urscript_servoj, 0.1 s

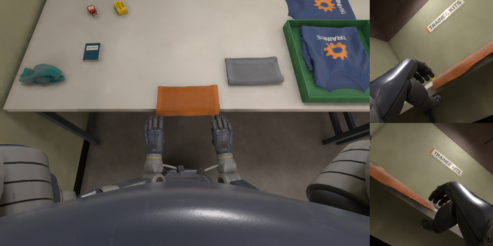R joints -38 -23 -1 61 36 64 -22, 359 -122 1, 85 10 -52, 52 7 85, 47, tips 15 16 124, 21 78 125, 4 78 125, -12 78 122, -28 80 109. L joints -68 -18 2 59 68 79 -38, 361 102 4, 86 0 -51, -51 0 -86, 46, tips 15 -16 124, 21 -78 125, 4 -77 125, -13 -78 122, -28 -80 109. Torso joints 684. Base. Head 0 69. Camera 86 0 719, 36 0 -93, 0 -100 0
servoj([-0.6645, -0.4030, -0.0256, 1.0695, 0.6355, 1.1159, -0.3918]) # right
rq_move(131) # right
set_thumb([0.015, 0.016, 0.124]) # right
set_index([0.021, 0.078, 0.125]) # right
set_middle([0.004, 0.078, 0.125]) # right
set_ring([-0.012, 0.078, 0.122]) # right
set_little([-0.028, 0.080, 0.109]) # right
servoj([-1.1881, -0.3083, 0.0310, 1.0281, 1.1884, 1.3804, -0.6586]) # left
rq_move(132) # left
set_thumb([0.015, -0.016, 0.124]) # left
set_index([0.021, -0.078, 0.125]) # left
set_middle([0.004, -0.077, 0.125]) # left
set_ring([-0.013, -0.078, 0.122]) # left
set_little([-0.028, -0.080, 0.109]) # left
set_torso([0.684])
set_base([0.000, 0.000, 0.0000])
set_head([-0.0012, 1.1997])

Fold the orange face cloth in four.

servoj([-0.6772, -0.3718, 0.0239, 1.0584, 0.6134, 1.0782, -0.3731]) # right
rq_move(124) # right
set_thumb([0.015, 0.014, 0.124]) # right
set_index([0.021, 0.079, 0.125]) # right
set_middle([0.004, 0.080, 0.125]) # right
set_ring([-0.012, 0.080, 0.122]) # right
set_little([-0.028, 0.081, 0.109]) # right
servoj([-1.1873, -0.2838, 0.0914, 1.0088, 1.1514, 1.3316, -0.6432]) # left
rq_move(123) # left
set_thumb([0.015, -0.014, 0.124]) # left
set_index([0.021, -0.080, 0.125]) # left
set_middle([0.004, -0.079, 0.125]) # left
set_ring([-0.013, -0.080, 0.122]) # left
set_little([-0.028, -0.081, 0.109]) # left
